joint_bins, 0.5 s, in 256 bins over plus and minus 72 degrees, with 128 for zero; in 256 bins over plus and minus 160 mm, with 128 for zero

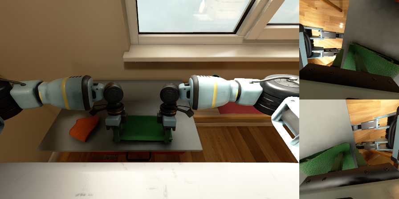R joints 105 25 -101 104 108 -83 -13, 336 -75 178, -50 1 -86, -86 3 50, 34. L joints 107 35 -103 109 108 -85 -20, 339 142 178, -51 1 -86, 86 -1 -51, 33. Torso joints 428. Base. Head 0 52. Camera 177 0 653, 62 0 -79, 0 -100 0

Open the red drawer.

140 133 129 147 123 130 143 80 143 150 131 155 119 127 132 78 128 128 128 128 128 128
